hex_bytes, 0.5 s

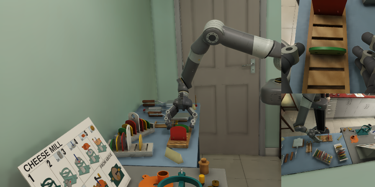R 185 493 1445, -20 70 -68, -96 -2 27, 97, tips 0 -60 175, 30 73 178, 0 61 178, -30 73 178. Base. Camera 1395, -2 20 98, 100 8 0

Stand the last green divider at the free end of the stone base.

79E7FB8658008008006388008378008008008008007CE801800800800800800800
